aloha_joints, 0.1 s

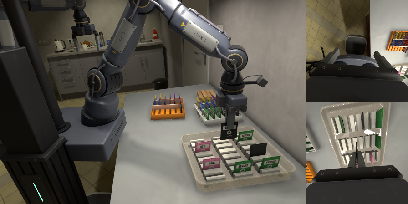R joints 113 20 11 88 1 52 -23, -43 -655 145, 0 0 -100, -99 -17 0, 5. L joints -42 23 1 84 -15 87 46, 377 -1 381, 0 0 -100, 0 -100 0, 110. Torso joints 566. Base. Camera -605 -508 500, 89 17 -41, 13 -99 -11
[-0.732, 0.406, 0.024, 1.458, -0.262, 1.526, 0.800, 1.00, 1.974, 0.353, 0.200, 1.532, 0.009, 0.915, -0.402, 0.04, 0.566, 0.000, 0.000, 0.000]

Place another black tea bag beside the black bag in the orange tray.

[-0.732, 0.407, 0.024, 1.457, -0.262, 1.526, 0.800, 1.00, 1.896, 0.278, 0.171, 1.629, 0.012, 0.891, -0.188, 0.05, 0.566, 0.000, 0.000, 0.000]
